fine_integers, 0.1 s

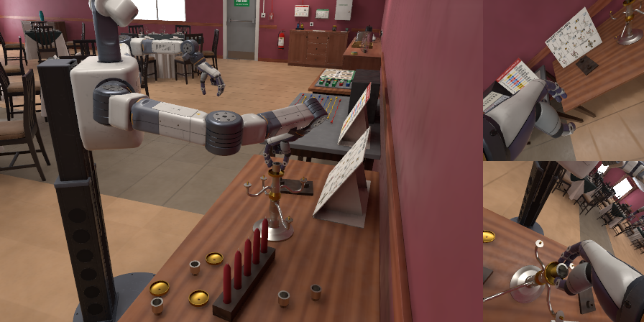R 573 -206 262, 1 1 -100, -71 70 0, 29, tips 15 25 124, 24 69 125, 6 69 125, -10 40 66, -22 39 59. L 430 401 372, 0 0 -100, -91 42 0, 55, tips 15 -12 125, 24 -82 125, 6 -82 126, -10 -40 66, -21 -39 59. Base. Camera 223 -1291 769, 19 90 -40, 98 -20 2
57268,-20577,26247,-12073,28893,141,2928,1490,2460,12431,2404,6913,12518,637,6863,12488,-1019,4037,6571,-2168,3932,5934,42972,40058,37246,-16853,26511,36,5527,1466,-1206,12473,2412,-8225,12536,636,-8241,12564,-1021,-4041,6600,-2125,-3938,5919,0,0,0

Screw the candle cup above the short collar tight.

57256,-20751,26226,-12025,29014,-10,2370,1491,2740,12432,2403,6674,12517,637,6620,12487,-1024,4027,6570,-2137,3899,5855,42926,39962,37312,-16849,26506,16,5533,1464,-1215,12475,2409,-8229,12534,633,-8244,12560,-1028,-4032,6599,-2162,-3938,5851,-2,-2,-3
